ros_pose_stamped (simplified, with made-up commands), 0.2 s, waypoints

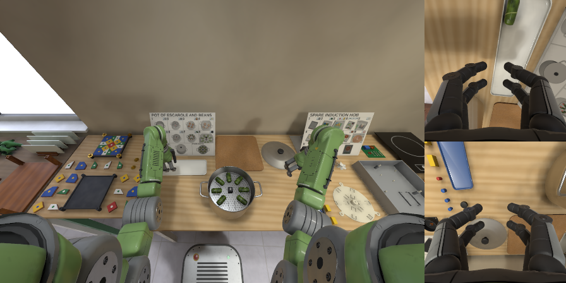R 455 -412 202, 0 0 -100, 0 100 0, 43, tips 18 -30 146, 18 30 146, -18 30 146, -18 -30 146. L 532 231 132, 0 -7 -100, 99 12 -1, 29, tips 18 22 146, 18 -23 146, -18 -23 146, -18 23 147. Base. Head 0 49. Camera 111 -1 831, 65 0 -76, 0 -100 0
right_pose: {position: {x: 0.4548, y: -0.4121, z: 0.2019}, orientation: {x: 0.000, y: 1.000, z: 0.001, w: 0.001}}
right_gripper: {position: 0.0432}
right_thumb: {thumb_x: 0.0184, thumb_y: -0.0297, thumb_z: 0.1463}
right_index: {index_x: 0.0184, index_y: 0.0295, index_z: 0.1464}
right_middle: {middle_x: -0.0184, middle_y: 0.0295, middle_z: 0.1464}
right_ring: {ring_x: -0.0184, ring_y: -0.0296, ring_z: 0.1464}
left_pose: {position: {x: 0.5319, y: 0.2313, z: 0.1323}, orientation: {x: 0.663, y: 0.748, z: -0.025, w: 0.024}}
left_gripper: {position: 0.0290}
left_thumb: {thumb_x: 0.0185, thumb_y: 0.0224, thumb_z: 0.1463}
left_index: {index_x: 0.0184, index_y: -0.0226, index_z: 0.1464}
left_middle: {middle_x: -0.0184, middle_y: -0.0232, middle_z: 0.1465}
left_ring: {ring_x: -0.0184, ring_y: 0.0232, ring_z: 0.1469}
base: {forward: 0.0000, left: 0.0000, turn_left: 0.000}
head: {pan: 0.001, tilt: 0.861}

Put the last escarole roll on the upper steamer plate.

right_pose: {position: {x: 0.4547, y: -0.4120, z: 0.2020}, orientation: {x: 0.000, y: 1.000, z: 0.001, w: 0.000}}
right_gripper: {position: 0.0436}
right_thumb: {thumb_x: 0.0184, thumb_y: -0.0299, thumb_z: 0.1463}
right_index: {index_x: 0.0184, index_y: 0.0304, index_z: 0.1462}
right_middle: {middle_x: -0.0184, middle_y: 0.0304, middle_z: 0.1462}
right_ring: {ring_x: -0.0184, ring_y: -0.0295, ring_z: 0.1463}
left_pose: {position: {x: 0.5420, y: 0.2781, z: 0.1156}, orientation: {x: 0.695, y: 0.719, z: -0.020, w: 0.023}}
left_gripper: {position: 0.0288}
left_thumb: {thumb_x: 0.0185, thumb_y: 0.0225, thumb_z: 0.1462}
left_index: {index_x: 0.0184, index_y: -0.0227, index_z: 0.1464}
left_middle: {middle_x: -0.0184, middle_y: -0.0233, middle_z: 0.1464}
left_ring: {ring_x: -0.0184, ring_y: 0.0233, ring_z: 0.1469}
base: {forward: 0.0000, left: -0.0001, turn_left: 0.000}
head: {pan: -0.002, tilt: 0.861}
